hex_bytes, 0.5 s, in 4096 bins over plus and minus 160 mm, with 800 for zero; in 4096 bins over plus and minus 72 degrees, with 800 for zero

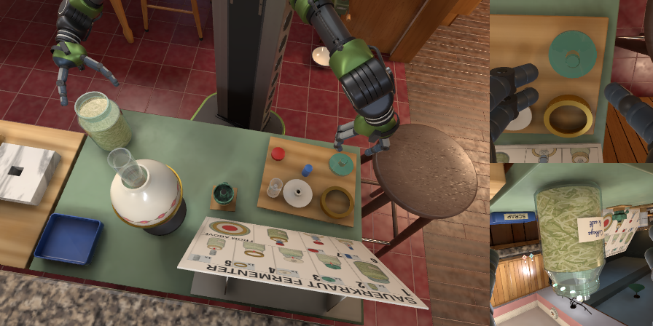R -412 691 534, 50 34 -79, 85 0 53, 126, tips 0 -75 146, 12 74 147, -12 74 147. L 325 649 347, 0 100 0, 96 0 -27, 58, tips 0 38 145, 12 -37 147, -12 -37 147. Base. Camera 1534, 5 91 41, 100 -6 0

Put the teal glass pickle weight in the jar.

7FD8057FF8008008000008008008008008008008008008007F881891C8008008009EE8007BD8008008407FD8008407FD8057FB800
